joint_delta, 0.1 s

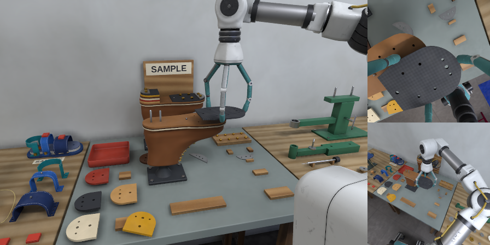R joints 133 30 -104 82 -63 97 27, 570 -75 242, -1 0 -100, -91 -41 1, 119, tips 0 -66 199, 55 33 200, -59 33 200. Torso joints 212. Base. Camera -33 283 485, 87 -32 -38, -34 -94 0

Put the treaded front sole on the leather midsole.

R475440496405490493480485t500511500i487493501m515489500 B500500500
